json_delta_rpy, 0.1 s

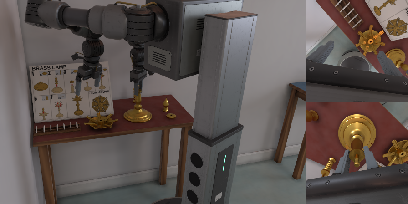R 448 -70 851, 0 0 -100, -39 92 0, 33. L 456 234 944, 24 4 -97, 22 -98 1, 110. Base. Camera -706 910 1496, 66 -62 -42, -67 -74 4

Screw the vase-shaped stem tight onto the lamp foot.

{"right": {"position": {"x": -0.3, "y": -0.2, "z": 0.0}, "rotation": {"roll": 0.0, "pitch": 0.0, "yaw": -1.7}, "grip": 0.00}}
